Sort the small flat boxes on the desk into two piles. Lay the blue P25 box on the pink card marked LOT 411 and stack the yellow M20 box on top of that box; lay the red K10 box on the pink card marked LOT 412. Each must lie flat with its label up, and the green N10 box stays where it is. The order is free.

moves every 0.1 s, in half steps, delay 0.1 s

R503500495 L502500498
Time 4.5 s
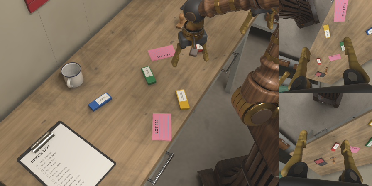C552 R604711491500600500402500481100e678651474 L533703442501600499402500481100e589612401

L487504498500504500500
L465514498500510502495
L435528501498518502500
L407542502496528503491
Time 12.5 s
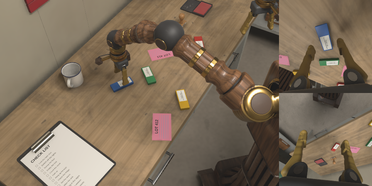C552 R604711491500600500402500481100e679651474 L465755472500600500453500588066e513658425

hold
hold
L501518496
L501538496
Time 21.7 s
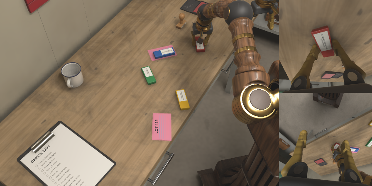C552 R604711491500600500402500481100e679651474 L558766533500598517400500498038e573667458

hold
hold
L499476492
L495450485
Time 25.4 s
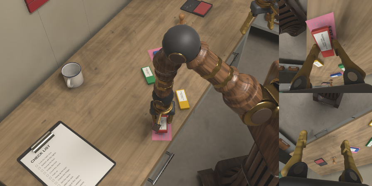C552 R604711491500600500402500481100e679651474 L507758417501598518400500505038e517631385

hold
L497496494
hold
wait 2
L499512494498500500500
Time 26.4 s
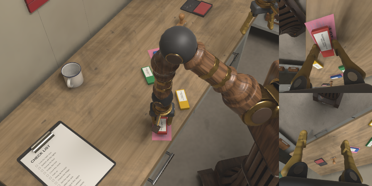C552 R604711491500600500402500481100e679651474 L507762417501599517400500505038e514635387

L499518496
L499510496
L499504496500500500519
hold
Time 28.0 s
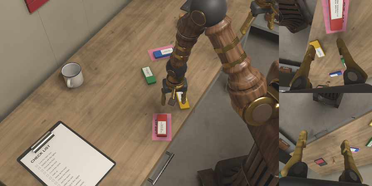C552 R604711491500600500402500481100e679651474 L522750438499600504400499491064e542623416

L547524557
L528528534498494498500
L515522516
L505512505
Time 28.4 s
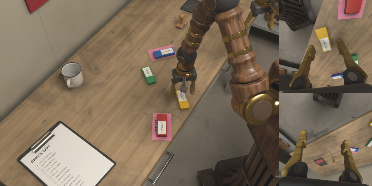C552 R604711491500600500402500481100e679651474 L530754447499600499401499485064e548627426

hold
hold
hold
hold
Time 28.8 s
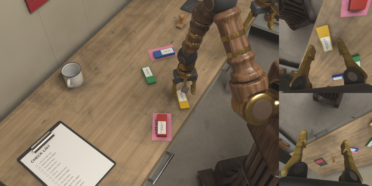C552 R604711491500600500402500481100e679651474 L530755448500600500401500485064e547628426

L500520498
L500540498500502500500
L500554498
L498552498
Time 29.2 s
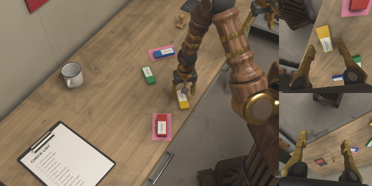C552 R604711491500600500402500481100e679651474 L530758448500600500401500485064e546630428

L500542498
L499530496502500500460
L499518496502500500460
L499510496500500500460
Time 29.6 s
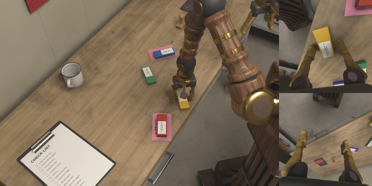C552 R604711491500600500402500481100e679651474 L530766448500600500401500486052e540636432

L500502498500500500460
L500502498500500500490
L500502498500500500490
L500502498500500500490
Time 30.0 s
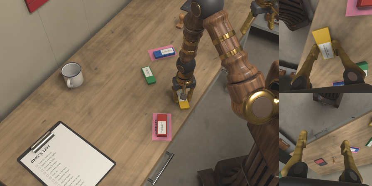C552 R604711491500600500402500481100e679651474 L530766448500600500401500486038e540636432

hold
hold
hold
hold
L499478496
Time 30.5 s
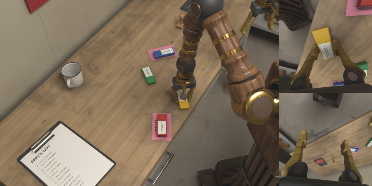C552 R604711491500600500402500481100e679651474 L530766448500600500401500486038e540636432

L498454502500504500500
L494424521500522500500e560462494
L488408547500544500500
L480418581500562502500
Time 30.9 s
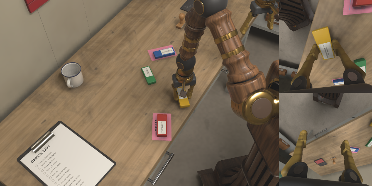C552 R604711491500600500402500481100e678651474 L530759450500600500400500492038e546630428

L474436608500574502500
L471460623500578502500
L468474631500580500500
L467486634500578500500
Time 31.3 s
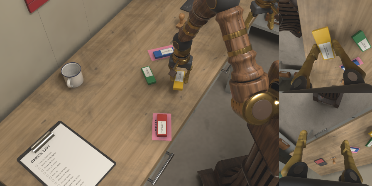C552 R604711491500600500402500481100e679651474 L526749468500600500405500531038e549630430

L467492636502578500500
L467496636502578502500
L467500634502580502500
L466502632502578502500
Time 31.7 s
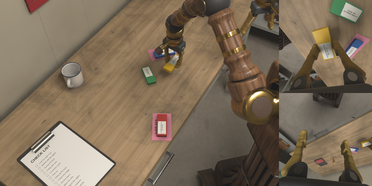C552 R604711491500600500402500481100e679651474 L521748490500600499428501569038e543641438

L468504628502576500500
L473508612502566500500
L477514591502554500500
L484520562502536500500
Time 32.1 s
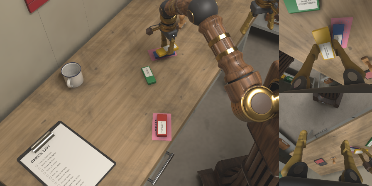C552 R604711491500600500402500481100e679651474 L516749511500600499462501592038e539657446

L492524534502520500500
L498520511
hold
hold
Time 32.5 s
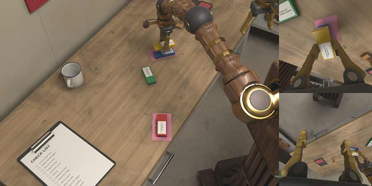C552 R604711491500600500402500481100e679651474 L514753518500600499473501596038e538665450

hold
hold
hold
hold
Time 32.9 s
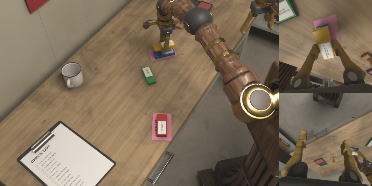C552 R604711491500600500402500481100e679651474 L514753518500600499473501596038e538666450

L503496495
hold
hold
hold
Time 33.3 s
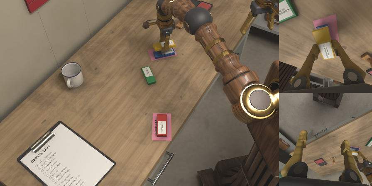C552 R604711491500600500402500481100e679651474 L514753519500600499473501596038e539666450

L503498491
hold
hold
L503512491502502502500
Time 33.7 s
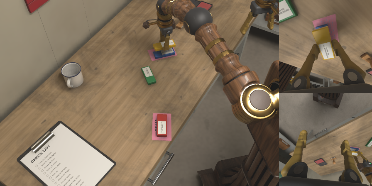C552 R604711491500600500402500481100e679651474 L514754519500600499473501596038e539666450

L503526491
L502536489502502502500
L503536491
L503528491
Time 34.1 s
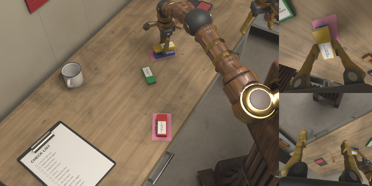C552 R604711491500600500402500481100e679651474 L514758518500600500474500597038e538668450

L505520491
hold
L503506491500500500519
L503500491
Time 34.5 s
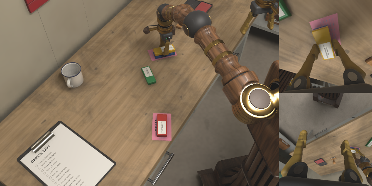C552 R604711491500600500402500481100e679651474 L514762518500600500474500597039e538670451

hold
L503496491
hold
hold
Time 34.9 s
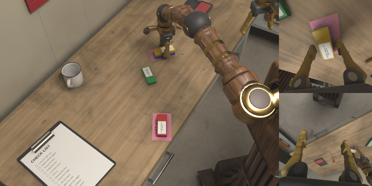C552 R604711491500600500402500481100e679651474 L514762518500600500474500597058e538671451

L503470491
L504444489500500502510
L507410483
L513392469500500500525
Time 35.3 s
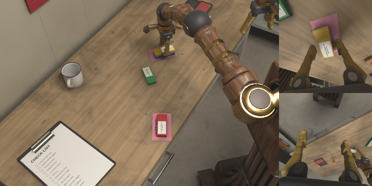C552 R604711491500600500402500481100e679651474 L514757518500600500474500597061e538665450

L522386450
L530394430500500500512e516414465
L536414415e521414460
L537434412500500500507
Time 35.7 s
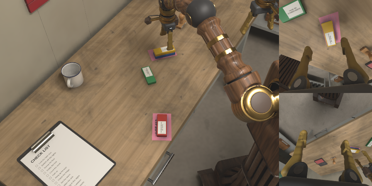C552 R604711491500600500402500481100e678651474 L518740511500600501474499597094e540646441

L533454421
L527468434
L519480456
hold
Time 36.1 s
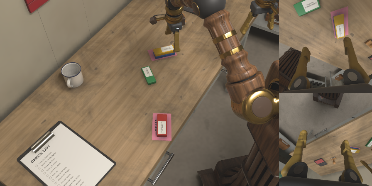C552 R604711491500600500402500481100e678651474 L523733499500600501474498597100e542635432

hold
hold
hold
hold
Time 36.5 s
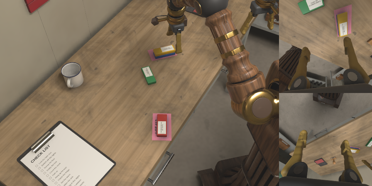C552 R604711491500600500402500481100e679651474 L523732498500600501474499597100e543634432

hold
hold
hold
hold
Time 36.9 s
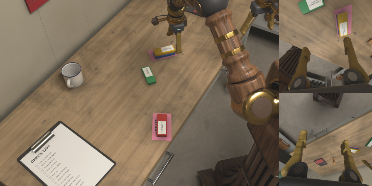C552 R604711491500600500402500481100e679651474 L523732498500600501474499597100e543635432

hold
hold
hold
hold
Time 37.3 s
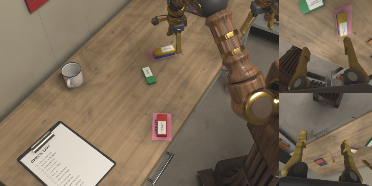C552 R604711491500600500402500481100e679651474 L523732498500600501474499597100e543635432

hold
hold
hold
hold
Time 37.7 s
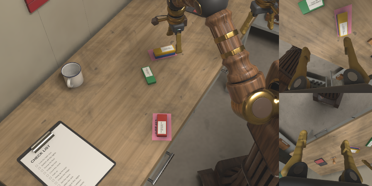C552 R604711491500600500402500481100e679651474 L523732498500600501474499597100e543635432

hold
hold
hold
hold
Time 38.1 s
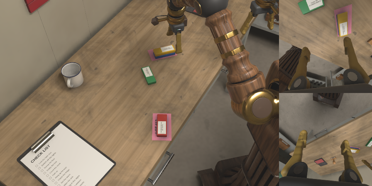C552 R604711491500600500402500481100e679651474 L523732498500600501474499597100e543635432

done
